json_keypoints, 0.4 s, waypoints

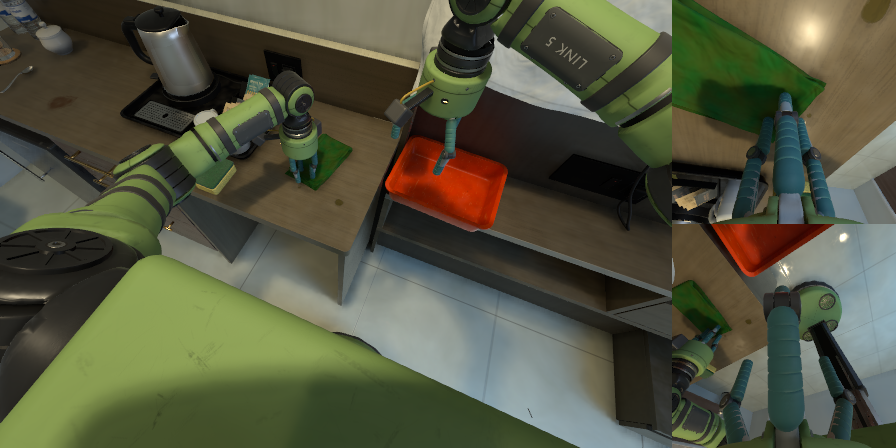R 491 22 234, 0 0 -100, 0 -100 0, 102. L 506 291 18, -1 1 -100, -69 -72 0, 32. Camera 108 25 587, 45 20 -87, 40 -92 0
{"right": {"points": [491.2, 22.3, 353.6, 491.5, 83.3, 233.6, 491.4, -38.6, 233.5]}, "left": {"points": [507.6, 289.8, 137.5, 487.9, 272.0, 17.6, 524.1, 309.6, 17.5]}}

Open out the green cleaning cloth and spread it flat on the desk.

{"right": {"points": [493.1, 23.0, 353.0, 493.1, 84.0, 233.0, 493.1, -38.0, 232.9]}, "left": {"points": [493.1, 297.9, 135.5, 473.0, 279.1, 15.9, 508.3, 317.7, 15.3]}}
